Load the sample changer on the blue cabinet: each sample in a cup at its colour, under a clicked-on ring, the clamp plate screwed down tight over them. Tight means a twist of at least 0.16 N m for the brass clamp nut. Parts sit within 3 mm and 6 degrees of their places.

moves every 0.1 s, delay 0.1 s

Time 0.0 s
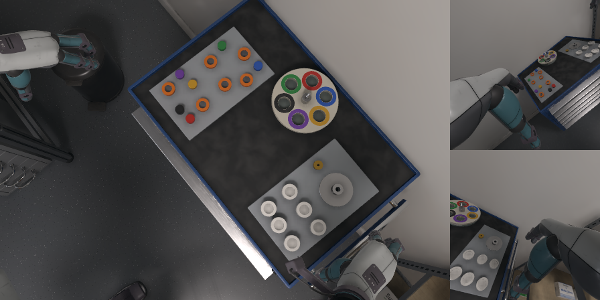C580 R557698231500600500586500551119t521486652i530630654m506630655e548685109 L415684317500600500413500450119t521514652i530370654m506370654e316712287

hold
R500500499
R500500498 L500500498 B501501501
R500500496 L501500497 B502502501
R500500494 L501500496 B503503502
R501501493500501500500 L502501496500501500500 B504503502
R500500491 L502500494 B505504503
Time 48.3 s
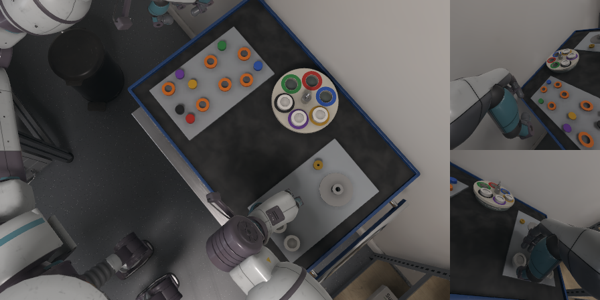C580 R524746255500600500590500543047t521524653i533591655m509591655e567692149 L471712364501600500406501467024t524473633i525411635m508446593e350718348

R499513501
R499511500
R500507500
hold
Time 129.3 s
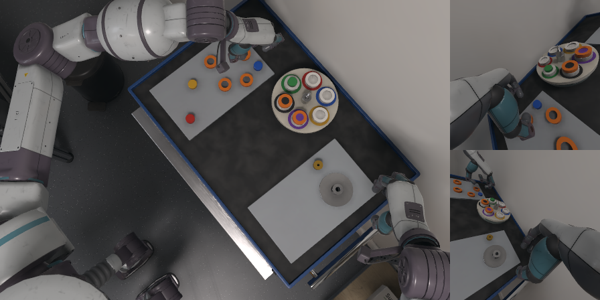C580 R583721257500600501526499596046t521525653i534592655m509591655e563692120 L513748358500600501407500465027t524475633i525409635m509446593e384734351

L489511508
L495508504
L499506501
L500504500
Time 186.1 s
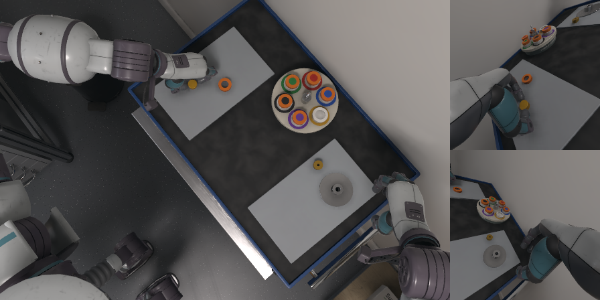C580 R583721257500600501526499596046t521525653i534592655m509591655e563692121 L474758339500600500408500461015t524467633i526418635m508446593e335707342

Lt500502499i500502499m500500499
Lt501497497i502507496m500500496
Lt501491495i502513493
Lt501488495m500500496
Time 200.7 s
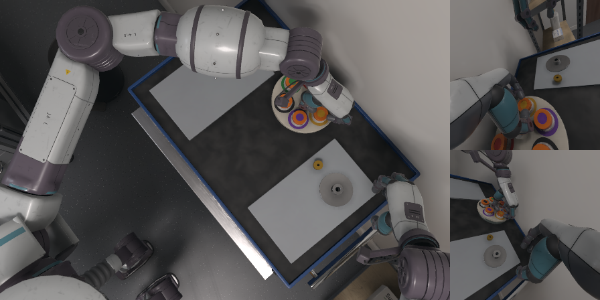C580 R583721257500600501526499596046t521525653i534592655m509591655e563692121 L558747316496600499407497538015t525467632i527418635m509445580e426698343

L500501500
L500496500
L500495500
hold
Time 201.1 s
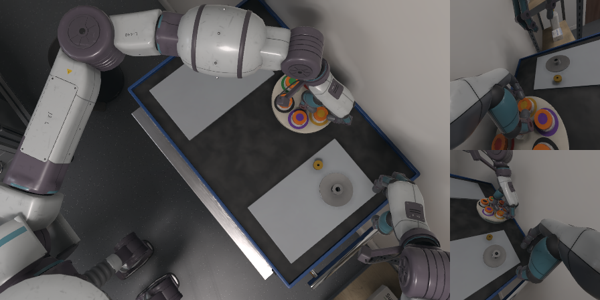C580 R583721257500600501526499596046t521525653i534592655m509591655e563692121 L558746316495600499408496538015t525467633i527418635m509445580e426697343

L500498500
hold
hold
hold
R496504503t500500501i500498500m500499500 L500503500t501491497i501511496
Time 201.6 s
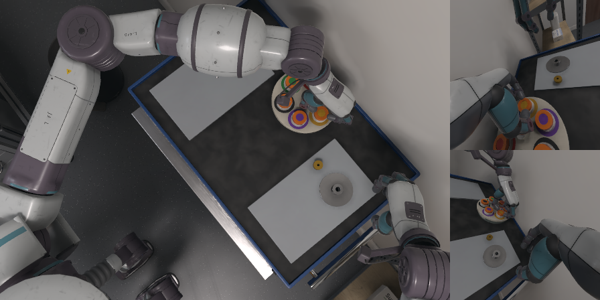C580 R583721257500600501526499596046t521525653i534592655m509591655e563692121 L558745316496600499408496538015t525467633i527418635m509445580e426697343

R491508506t501504500i500496499m500497499 L500505500t499500500i500501500
R483516513500501500500t500501501i500498500m500498500 L500504500499499500500t500501500i500499500
R477523518t500502500 L500502501499498500500e497495500
R475532520499501500500 L500501501500498500500t500502500i500499500e498496500
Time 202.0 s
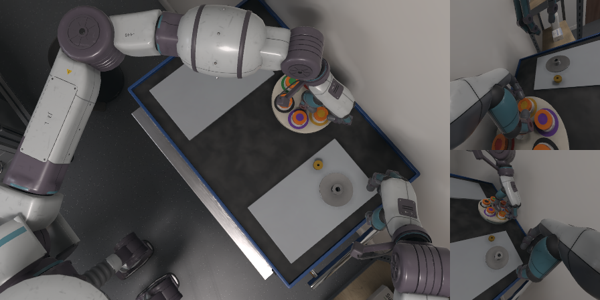C580 R580724260500600501527499596042t521527653i534589655m509589654e564692122 L558746316495600499407496538016t525467633i527417636m509445580e426698343

R477536518500501500500e504505512 Li500499499e498498499
R484535512500501500500e503507506 L500499500t500506501i499495499m500500501
R491530506e502507502 L500496500t500507500i499493499m500501506
R496522502 L500492499t500504500i499495500m500500507
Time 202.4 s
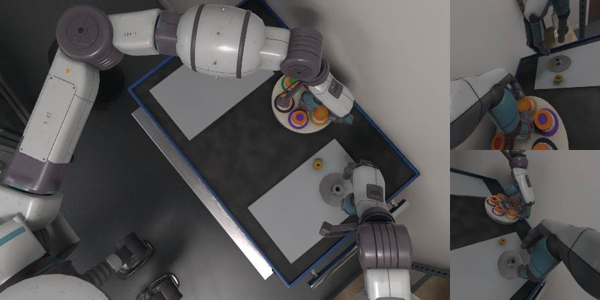C580 R571738267501600500528500596042t521527653i534589655m509589655e565694127 L558746316495600499407496536020t525470633i527415635m509445580e426696343

R499514500 L499486500i499498500m500500508
R500507500 L495476504500499500500t499499500m500500507
R500504500 L488469510500497500500m500501506
L476467519500495500500t500499500e473485506
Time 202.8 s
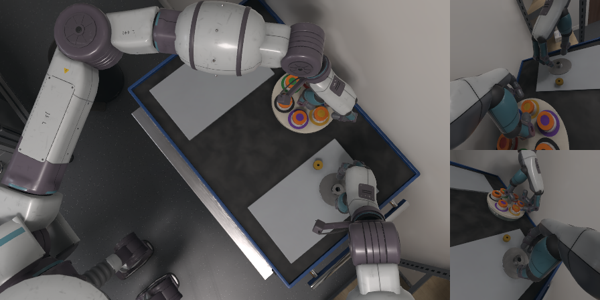C580 R570745267500600500529500596042t521527653i534589655m509589655e566697127 L557741317496600499407496535026t524474633i525410635m509445589e425694343

L466471527500493499500e464486509
L459478532500493499500e457489510
R499500500500501500500 L457484534500492500500
L457487535500492500500
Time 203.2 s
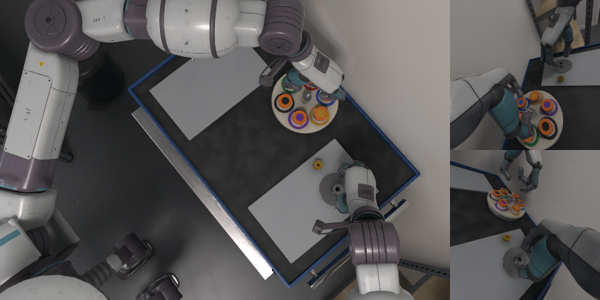C580 R569745267500600500528500596042t521527653i534589655m509589655e566697127 L545729326497600499404497527025t524474633i525410635m509446593e411689346

R501500500500500500500 L457490535501492500500e454499507
L457493536501492500500e453499505
L456493536501491499500e455502504
L456494535500491500500e457506503
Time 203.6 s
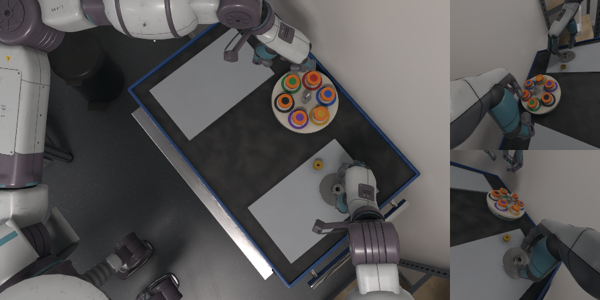C580 R570745268500600500529500596042t521527653i534589655m509589655e566697127 L527724341498600499401498516025t524473633i525410635m509446593e392688349

L456493535500492500500e458506501
L457494536500492500500e459505499
L457495536501492500500e461506498
L458496534501493500500e464505497
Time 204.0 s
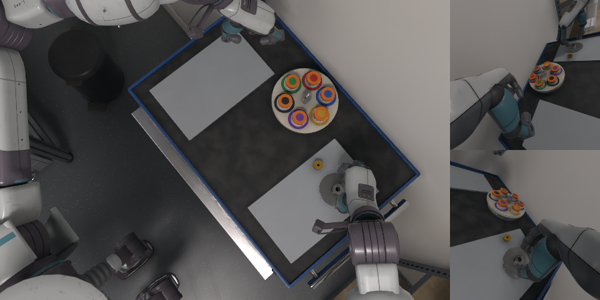C580 R570745268500600500529500596042t521527653i534589655m509589655e566697127 L511722354499600499400499505025t524473633i525410635m509446593e373691350

L461496531500494500500e466505496
L468498526500495500500
L475500521500497500500
L484502514
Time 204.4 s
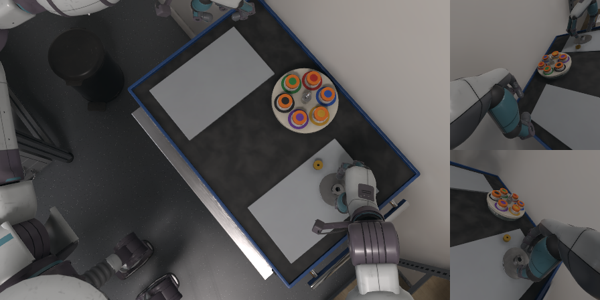C580 R569745267500600500529500596042t521527653i534589655m509589655e566697127 L493720369500600500400500494025t524473633i525410635m509446593e359694348

L491503508500499501500
L496503503
L499502501
L500502500
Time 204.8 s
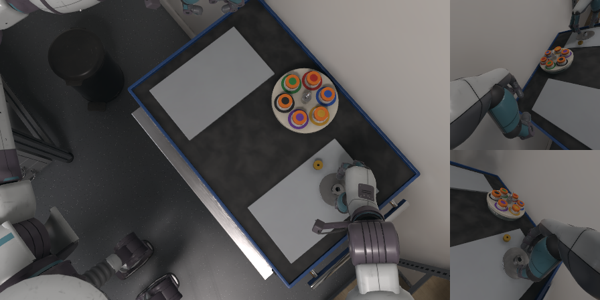C580 R570745268500600500529500596042t521527653i534589655m509589655e566697127 L488721373500600500400500493025t524473633i525410635m509446593e356695348

hold
hold
hold
R498505500
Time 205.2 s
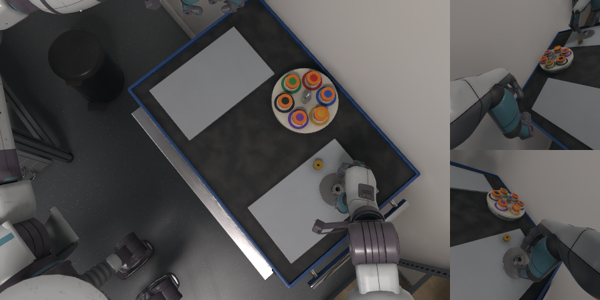C580 R570745268500600500529500596042t521527653i534589655m509589655e566697127 L488722373500600500400500492025t524473633i525410635m509446593e356696348

R497510501
R498515501
R499515501
R500512500
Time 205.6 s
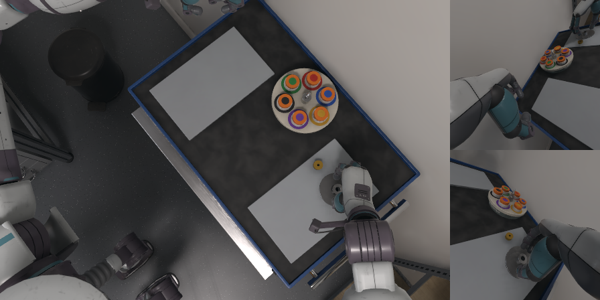C580 R569750268500600500529500596042t521527653i534589655m509589655e566698127 L488722373500600500400500492025t524473633i525410635m509446593e356695348

R500507499500501500500
R500503499
hold
Ri500500499 L500500500
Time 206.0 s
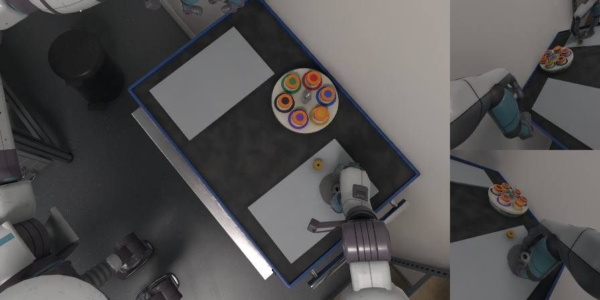C580 R569752268500600500530500595041t521527653i534589655m509589655e566700127 L488722373500600500400500492025t524473633i525410635m509446593e356695348

Rt501499500
Rt501501500i500497500m500498500
R500500500t501504500i500493500m500494500
R500499500t500508500i500490500m500491500
Rt500511500i500489500m500489500
Rt500510500i500496500m500494500
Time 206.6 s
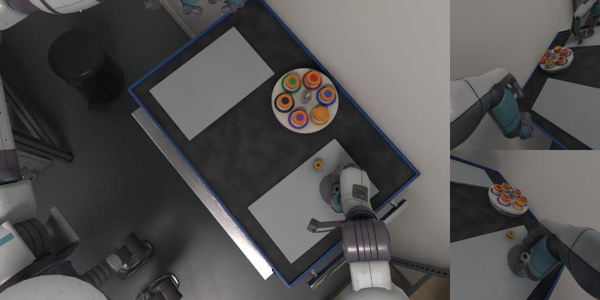C580 R569752268500600500530500595032t521531653i534583654m509584655e566700127 L488722373500600500400500493025t524473633i525410635m509446593e356695348

R500499500t500503500i500495500m500494500
Ri499498500m500497499
Rt501507497i499495498m499494497
Rt502515495i499493497m499492496
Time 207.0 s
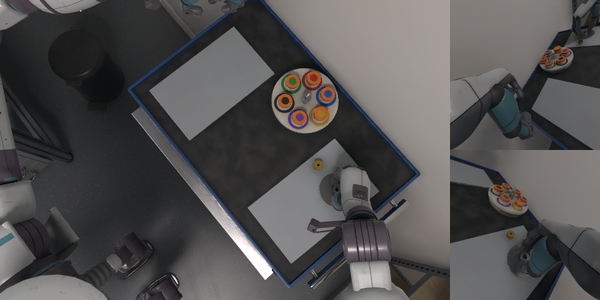C580 R569752268500600500530500595021t521536654i534577655m509578655e566700127 L488722373500600500400500492025t524473633i525410635m509446593e356695348

Rt502516495i499493497
Rt501516495i499492498m500492497
hold
R500498500t501515496
